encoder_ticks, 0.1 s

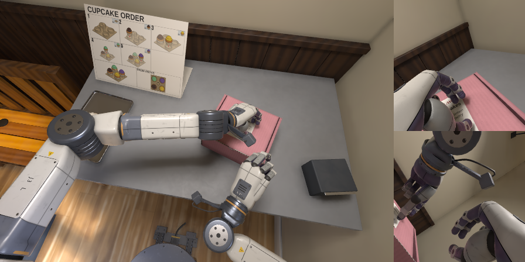R joints 66 31 -92 119 -32 -97 69, 590 -93 186, 82 -35 -45, 54 23 81, 16, tips 15 31 124, 23 62 126, 6 62 125, -10 40 66, -21 39 59. L joints 80 22 -87 79 43 -43 72, 715 -22 129, 20 -37 -91, -96 12 -26, 35, tips 15 -22 124, 24 -72 125, 6 -71 125, -10 -40 66, -21 -39 59. Torso joints 693. Base. Camera 354 -11 710, 39 22 -89, 49 -87 0
2796,2396,1002,3397,1683,942,2830,16,15,31,124,23,62,126,6,62,125,-10,40,66,-21,39,59,2961,2298,1061,2948,2543,1556,2864,35,15,-22,124,24,-72,125,6,-71,125,-10,-40,66,-21,-39,59,693,0,0,2048

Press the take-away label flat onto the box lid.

2796,2397,1002,3396,1683,943,2831,16,14,31,124,23,62,126,6,63,125,-10,40,66,-21,39,59,2973,2243,1064,2804,2629,1610,2756,35,15,-21,124,24,-72,125,6,-71,125,-10,-40,66,-21,-39,59,693,0,0,2048
